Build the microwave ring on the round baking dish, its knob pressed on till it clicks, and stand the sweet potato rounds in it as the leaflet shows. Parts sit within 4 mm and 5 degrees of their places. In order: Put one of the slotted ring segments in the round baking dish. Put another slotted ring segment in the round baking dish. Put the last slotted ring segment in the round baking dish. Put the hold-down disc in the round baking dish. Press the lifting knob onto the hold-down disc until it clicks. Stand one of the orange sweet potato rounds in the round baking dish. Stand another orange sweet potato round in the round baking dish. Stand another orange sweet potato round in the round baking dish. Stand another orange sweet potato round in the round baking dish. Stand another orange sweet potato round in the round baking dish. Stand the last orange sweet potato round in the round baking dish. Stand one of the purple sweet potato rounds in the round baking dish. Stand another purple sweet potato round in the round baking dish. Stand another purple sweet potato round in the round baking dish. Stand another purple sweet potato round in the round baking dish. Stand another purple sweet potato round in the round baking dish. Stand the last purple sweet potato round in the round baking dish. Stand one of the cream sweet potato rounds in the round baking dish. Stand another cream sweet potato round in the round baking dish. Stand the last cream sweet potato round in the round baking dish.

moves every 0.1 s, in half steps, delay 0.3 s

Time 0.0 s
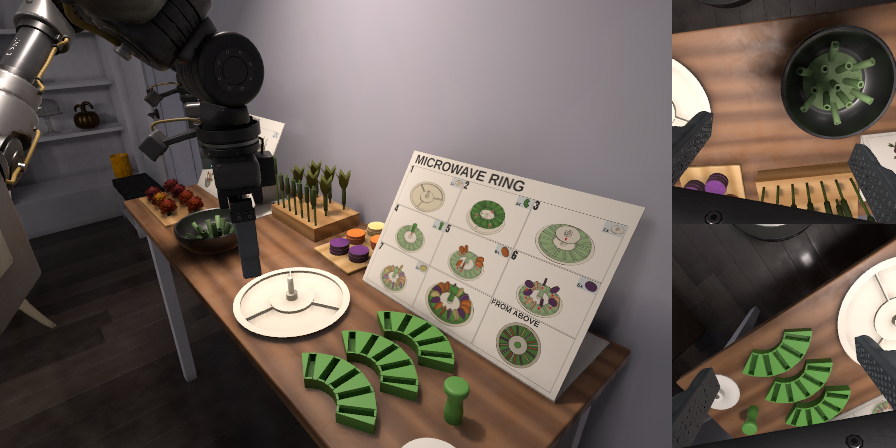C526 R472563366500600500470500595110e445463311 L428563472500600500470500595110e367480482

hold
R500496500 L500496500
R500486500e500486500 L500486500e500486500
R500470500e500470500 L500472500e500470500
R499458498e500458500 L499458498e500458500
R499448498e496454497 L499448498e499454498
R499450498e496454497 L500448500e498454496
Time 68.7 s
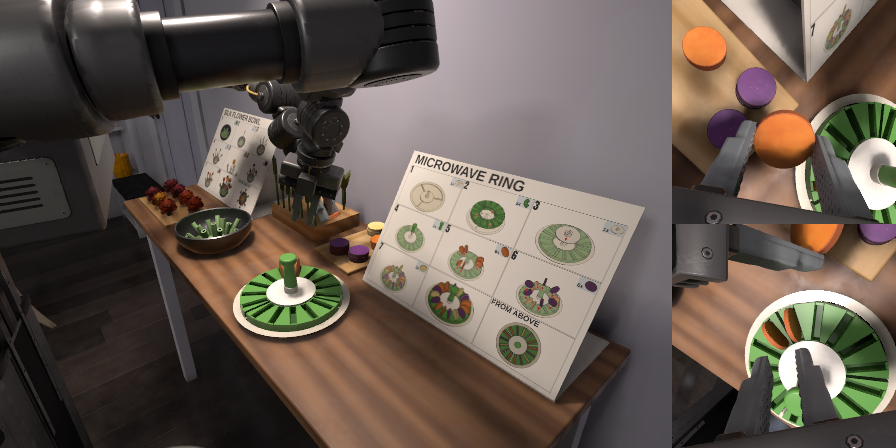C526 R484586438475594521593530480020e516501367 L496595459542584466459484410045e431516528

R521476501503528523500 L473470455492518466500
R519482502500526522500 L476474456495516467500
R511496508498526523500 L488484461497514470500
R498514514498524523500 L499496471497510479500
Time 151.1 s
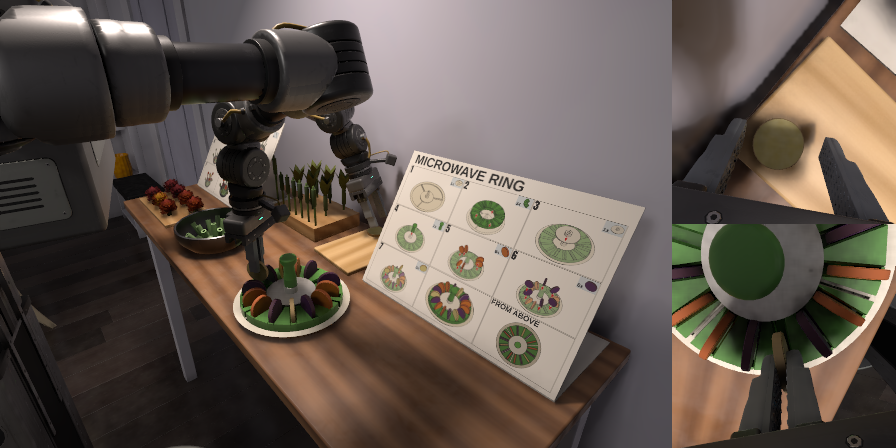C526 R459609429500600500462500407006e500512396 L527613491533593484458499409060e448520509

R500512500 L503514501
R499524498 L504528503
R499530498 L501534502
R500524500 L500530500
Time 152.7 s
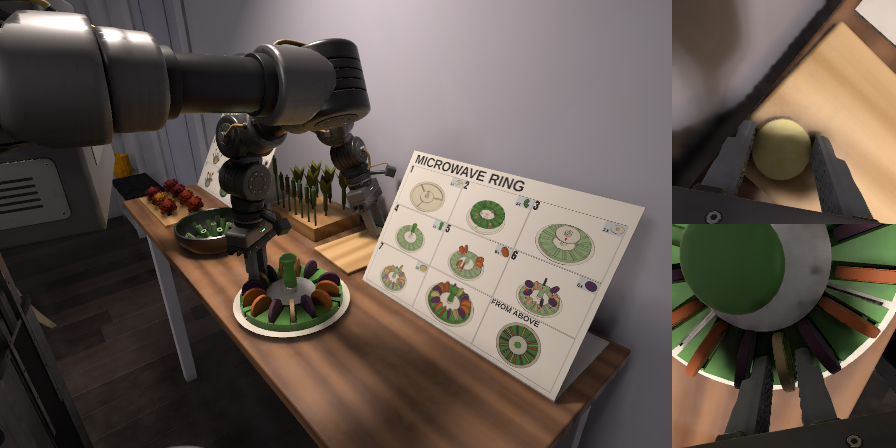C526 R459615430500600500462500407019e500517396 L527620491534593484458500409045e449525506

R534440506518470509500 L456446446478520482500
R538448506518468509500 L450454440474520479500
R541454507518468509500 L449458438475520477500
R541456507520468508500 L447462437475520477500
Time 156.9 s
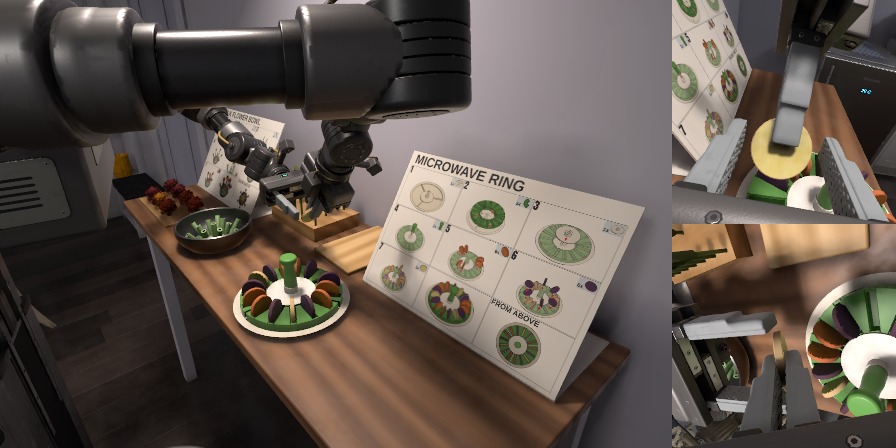C526 R488584442467582547547558433005e521507351 L488583442556523421418500442059e407539536

R505520484472498478500 L478488533
R504534489468498476500e478464578 L478484537
R503542492468496476500e472472587 L480482541
R500548491468496476500 L478478542
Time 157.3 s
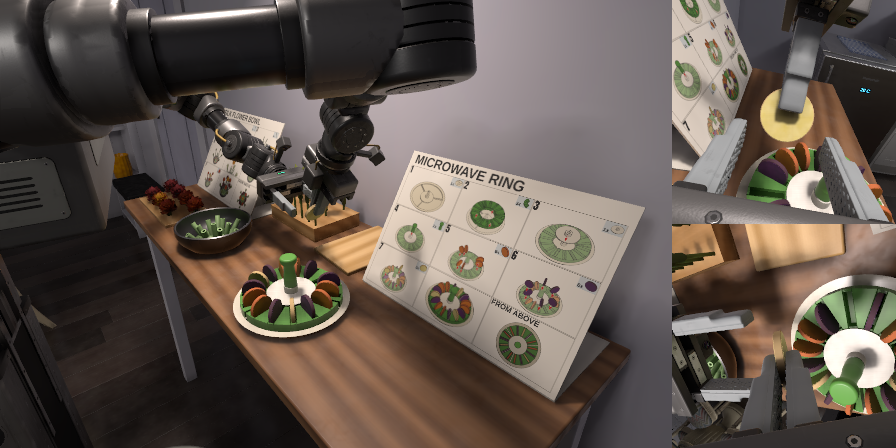C526 R490581437473588539552548429005e520500352 L485582445556523421418500442059e404537538

R499558489471498477500 L477476540
R499576489472498478500 L481476538
R500584491476498483500 L485482532
R503576496486498489500 L489488523
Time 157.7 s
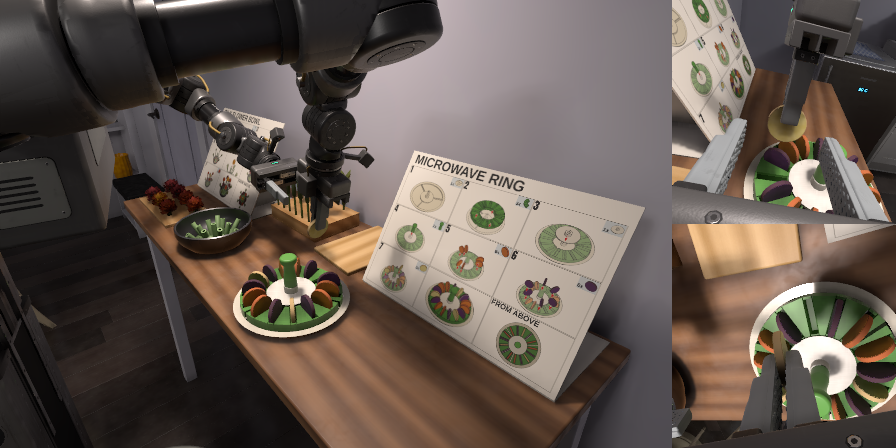C526 R491590435488598517559521422005e515495370 L481578454556523421419500442059e396533542

R502554499 L494492514
R501524497
hold
hold
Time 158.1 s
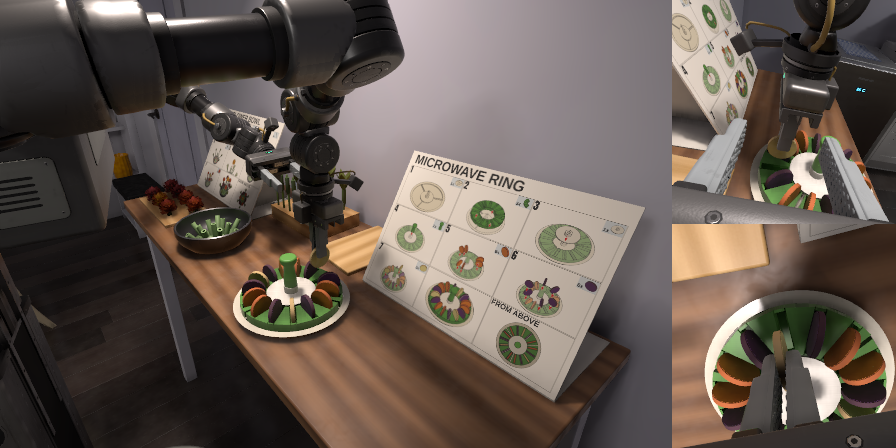C526 R491606434499600500562501421005e508503385 L477575461556523421419500442059e389529545

hold
hold
R501512502
R500524500
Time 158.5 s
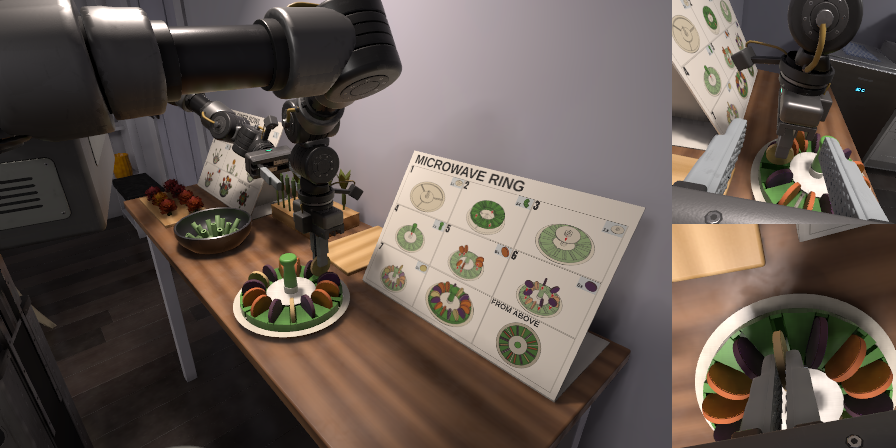C526 R491609433500600500562500421005e508506385 L477574461556523421418500442059e389528545

R500530500
R498526501499498498514
R500516500
R500506500500500500500
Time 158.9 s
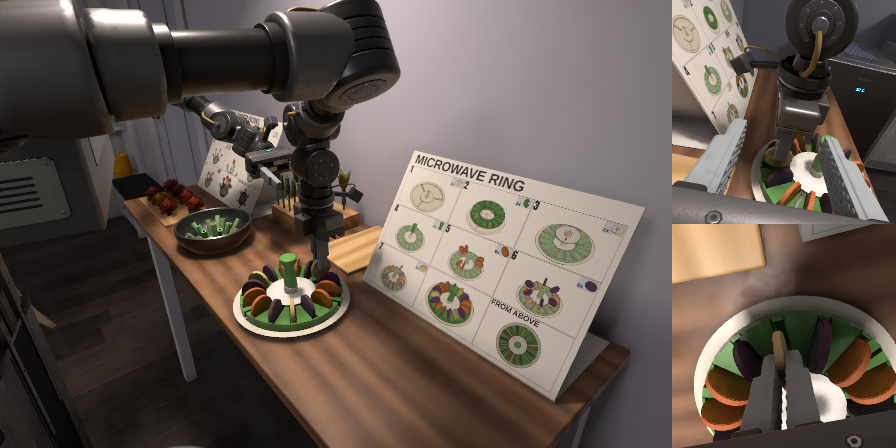C526 R491612434500600500562500421005e508508386 L477574461556523421418500442059e389528545

hold
R499496498
R499480498
R502460499
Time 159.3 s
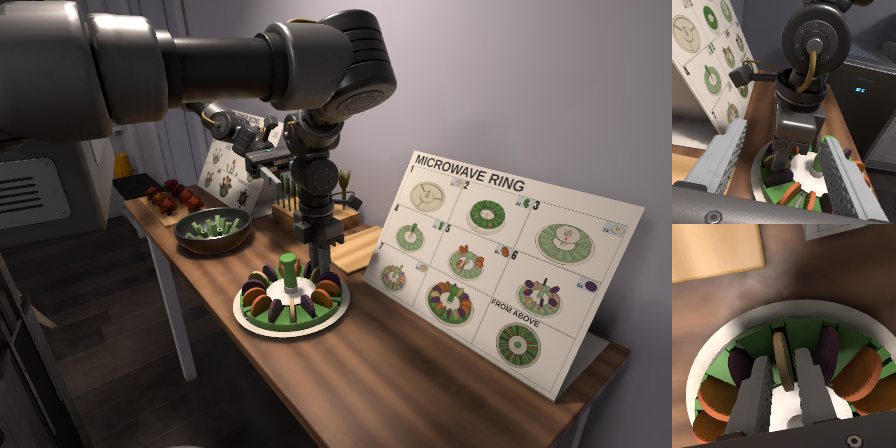C526 R491615434500600500562500422019e507511387 L477574461556523421418500442059e389528545

R504440498e506450490
R503430496503502501540e509442482
R507422492504504505540e516440465
R513420485506506508540e521446452
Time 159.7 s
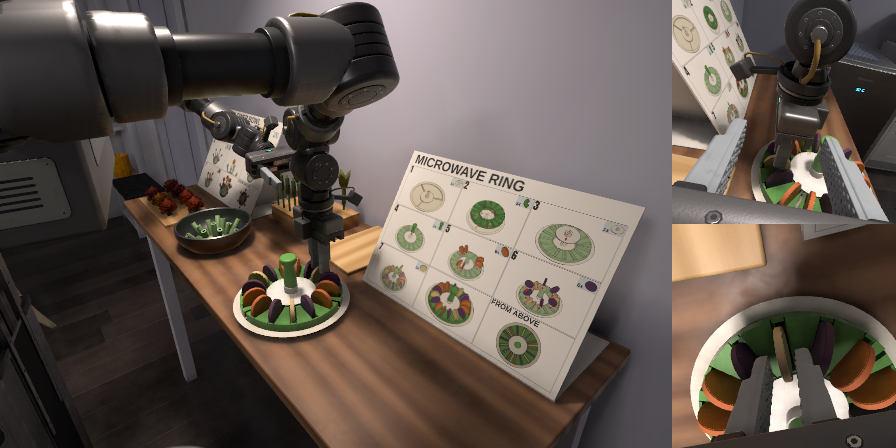C526 R491611434500600500562500422019e508508386 L477574461556523421418500442059e389528545

R519414480507508510535e525444437
R523416478508508512500e524448430
R520432481508506512500e518458438
R515450486506504508500e511472454
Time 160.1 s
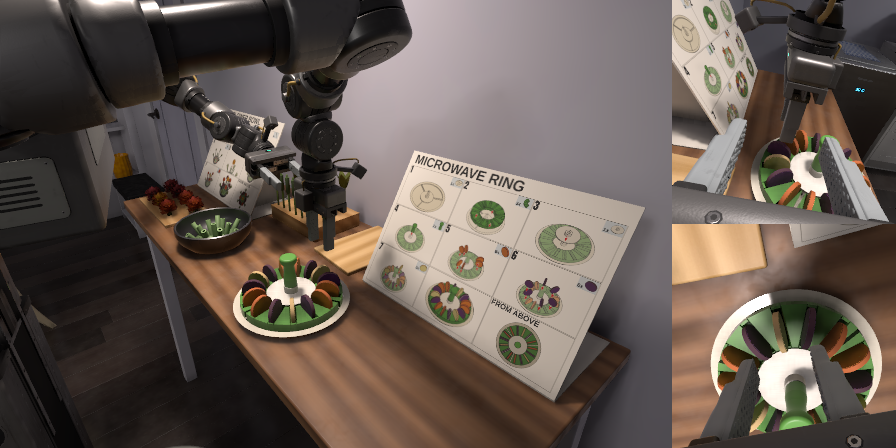C526 R492595432497600503560504420049e511495379 L477574461556523421418500442059e389528545

R507472492
R501492497501502502500
hold
hold
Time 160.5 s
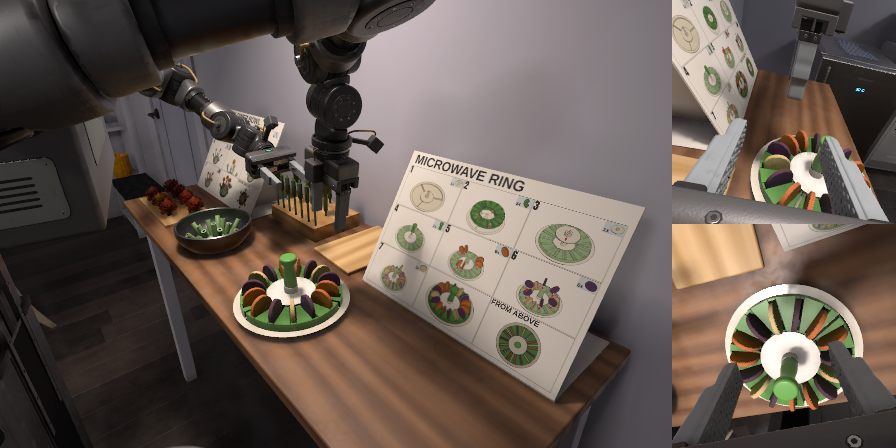C526 R497580428491599509555513418070e514486366 L477574461556523421418500442059e389528545

hold
hold
R500500500
hold
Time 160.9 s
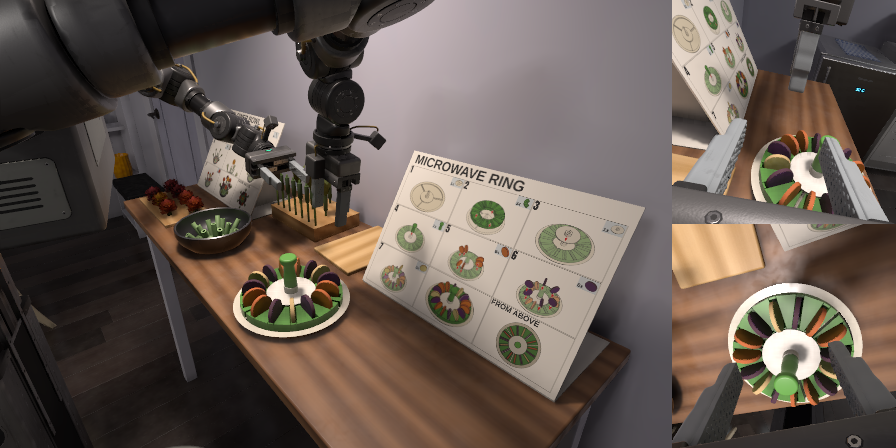C526 R497579428490599510555514417070e515486365 L477574461556523421418500442059e389528545

hold
hold
hold
hold
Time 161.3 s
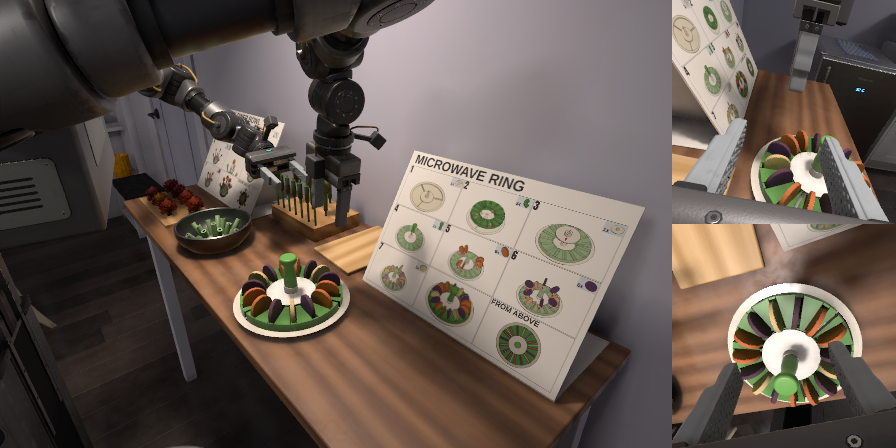C526 R497579428490599510555514417070e515486365 L477574461556523421418500442059e389528545

hold
hold
hold
hold
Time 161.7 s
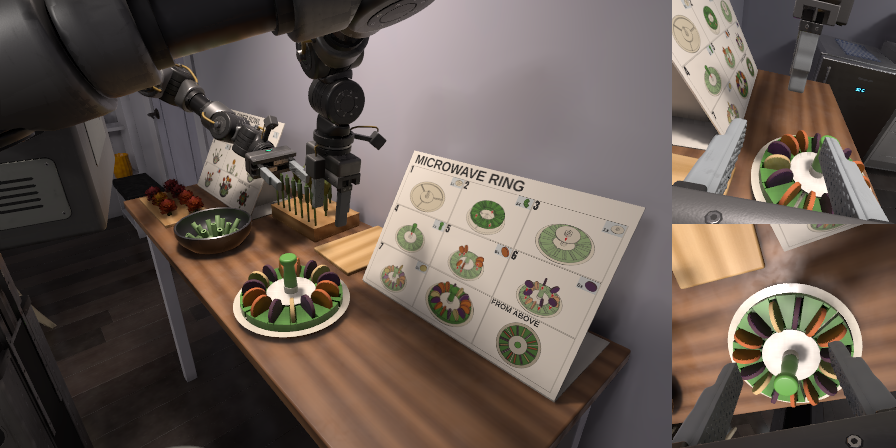C526 R497579428490599510555514417070e515486365 L477574461556523421418500442059e389528545

done
